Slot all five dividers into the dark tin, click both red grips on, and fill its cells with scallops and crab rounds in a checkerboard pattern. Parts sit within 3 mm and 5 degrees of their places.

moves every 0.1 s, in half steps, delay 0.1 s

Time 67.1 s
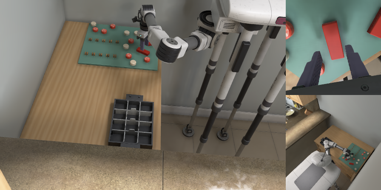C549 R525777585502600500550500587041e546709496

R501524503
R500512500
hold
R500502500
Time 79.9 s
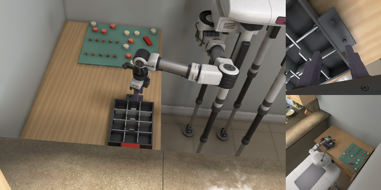C549 R519773491501600499543500590041e606719472

R512500617502518501500
R513502615503518499500
R513500615503518499500
R513500615503520499500
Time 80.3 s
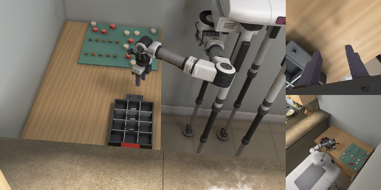C549 R521773512501600499553500585041e602718472

R513500615500520500500
R513502615500518500500
R513502615502518501500
R513500615502518501500
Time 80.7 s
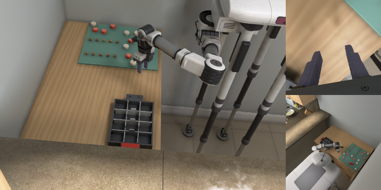C549 R523773535501600499564500577041e589716474

R513500615502518501500
R513500613501518498500
R513500613501520498500
R513500613500520500500
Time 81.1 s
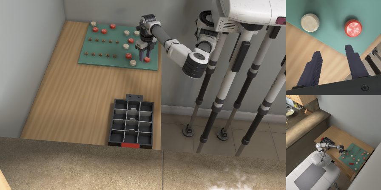C549 R526773558501600499573500568041e571712480

R513502615502518501500e393492569
R511502612502518501500
R511500614502518501500
R511500612500518500500
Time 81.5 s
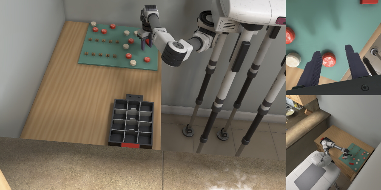C549 R528773581500600499582500558041e549710494

R510502610500518500500
R510510597500516500500
R507518580502514501500
R504528554502508501500
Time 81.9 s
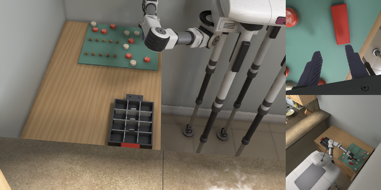C549 R530774603500600498588501547041e532707514

R502534528502504501500
R501532509
R501522503
R500510500500502500500
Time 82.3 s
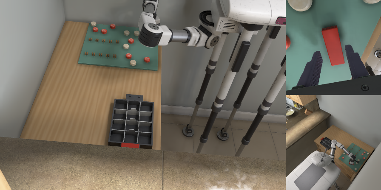C549 R531780611500600499590500544041e527709521

R500504500
R500502500500500500500
R500500500
hold
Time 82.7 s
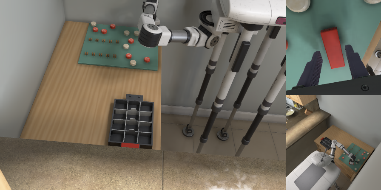C549 R531782611500600499590500543041e526710521

hold
R501504498
R503508499
R503512499
R502512501
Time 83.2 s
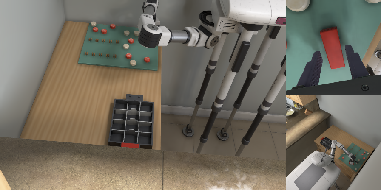C549 R531783610500600499590500543041e526710521

R500512500
R500512500
R500512500
R500510500
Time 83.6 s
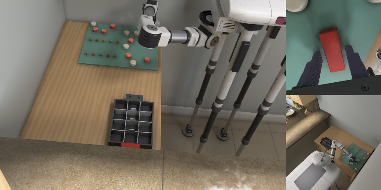C549 R531785610500600499590500543041e526711521

R500506500
hold
hold
R500500500500500500460
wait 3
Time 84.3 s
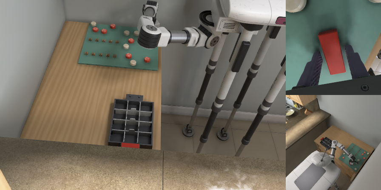C549 R531786611500600499590500543041e526712522

hold
hold
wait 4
R500492500
R500482500
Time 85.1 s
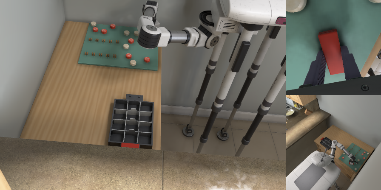C549 R531786611500600499590500543027e526712522

R500464500
R499450497
R497444484500496500500
R494450465500490500500
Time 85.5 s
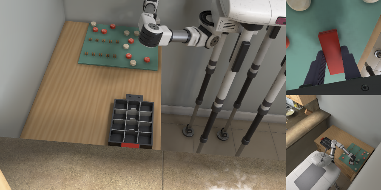C549 R531778610500600499590500543027e527709521

R492466439500482500500
R489480415500478500500e559502418
R486492397498474499500
R486498391499472497500
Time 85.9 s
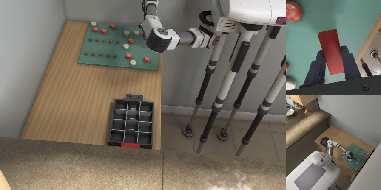C549 R529772594500600499583500556027e539707504

R484502388500470500500
R484502388500470500500
R485500386500470500500
R482500388498470499500
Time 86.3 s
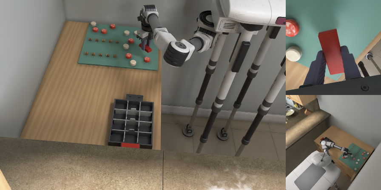C549 R526772574501600500571500570027e554709490

R482500388498470499500
R482500388498470499500
R485500386500470500500
R483500386500470500500
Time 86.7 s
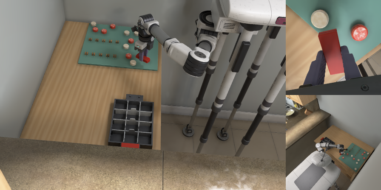C549 R523772551501600500555500584027e574711479

R482500388500470500500
R482500388498470499500e568514483
R483500386498470499500
R483500386498470499500
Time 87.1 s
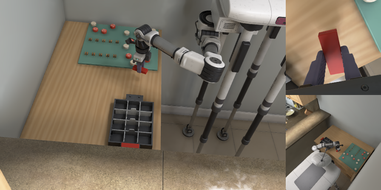C549 R520772528502600500536499593027e590714474

R483500386498470499500
R482502388497470501500
R485506395497474501500
R487510408498476499500
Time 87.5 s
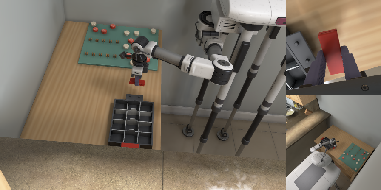C549 R516772505502600500516499599027e600715473

R490514430500482500500
R493518454500488500500
R496518478
R498512493
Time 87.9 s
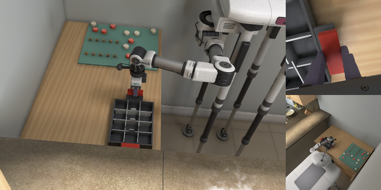C549 R515776492502600501504499600027e602718472

R498506499
hold
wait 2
R500500500
R501504498500498500500
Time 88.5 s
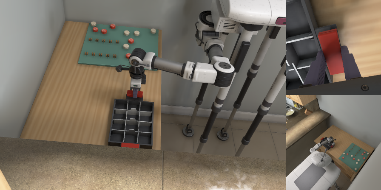C549 R514777492502600500504500600027e602718472

R501506496
R501510496
R501510498
R500510500
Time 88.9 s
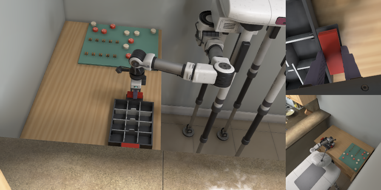C549 R515778491502600500504500600027e602718472

R500510500
R500510500
R500510500
R500510500
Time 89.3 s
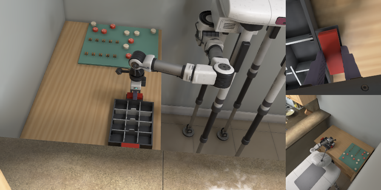C549 R514780491502600500504500600027e602719472

R500516500
R500520500500500500500
R500524500
R500528500
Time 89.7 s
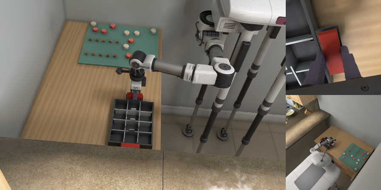C549 R514780491501600500504500600027e602719472

R502532501
R502534501
R502536501
R500538500
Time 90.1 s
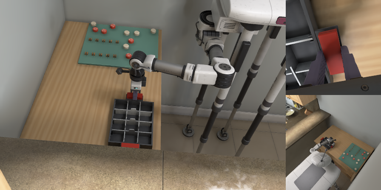C549 R514780492501600500504500600027e602720472

R500540500
R498504499
hold
hold
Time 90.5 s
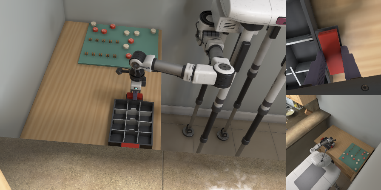C549 R514780492501600500504500600027e602720472

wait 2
R500504500
R502502501
hold
R502500501
R502498501
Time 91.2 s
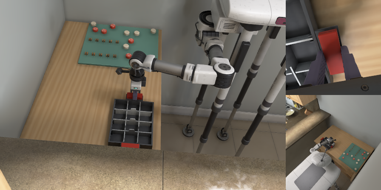C549 R514780492501600500504500600027e603719472

hold
hold
R502498501501500498510
R502498501501500498509
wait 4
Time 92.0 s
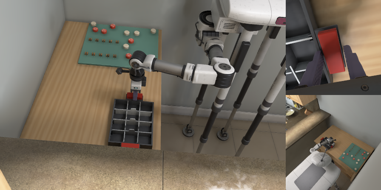C549 R515780492502600500504500600036e603719472

R500496500
R500488500
R498478506
R498470518
R498470541500498500500
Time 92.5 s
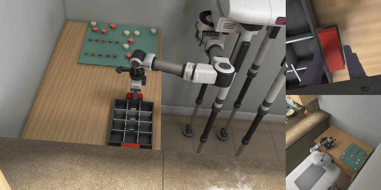C549 R515778492502600500504500600036e602718472

R496476568500496500500
R494486592500494500506
R494494607500494500500
R494500613500494500500
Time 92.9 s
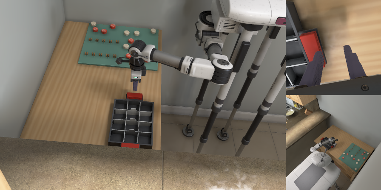C549 R514773504502600500501500600036e598714473

R494502615500494500500
R494502615500494500500
R495502616502494501500
R496502614502494501500
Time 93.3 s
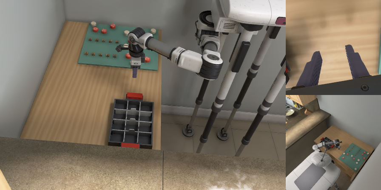C549 R512773530501600499496501600042e583710477

R495502611500494500500
R493506603500494500500e419494531
R494516586500494500500
R497526562
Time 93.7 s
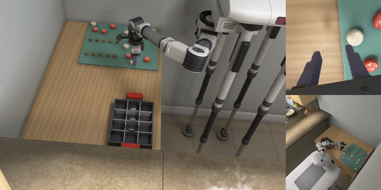C549 R511773550501600499493501600042e570707482

R499532537502498501500
R499530516
R499522504
R499512502
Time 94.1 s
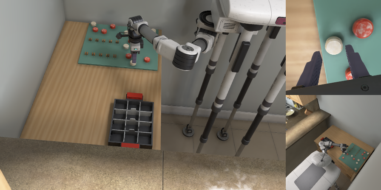C549 R511780559501600500490501600042e562710485

hold
hold
hold
R501502498
R499506497
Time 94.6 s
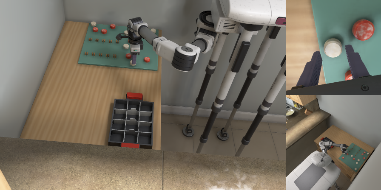C549 R511781559501600500491500600042e562710485

R498508499
R498510499
R500510500
R500510500
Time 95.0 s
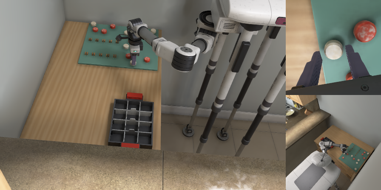C549 R510783558501600500491500600042e562711485

R500510500
R500510500
R500510500
R499508502
